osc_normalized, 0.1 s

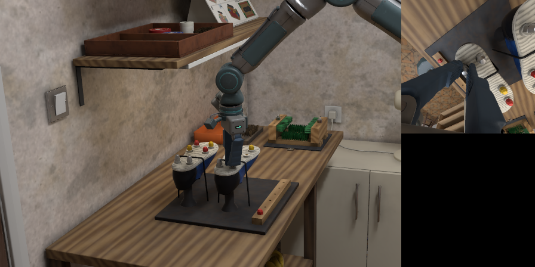R 658 -53 988, 3 -5 -100, 43 -90 6, 13. Camera 476 1542 1557, 16 -94 -29, -99 -15 -5

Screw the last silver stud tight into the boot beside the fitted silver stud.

[-0.004, 0.002, 0.000, 0.010, -0.009, -0.066, 0.81]
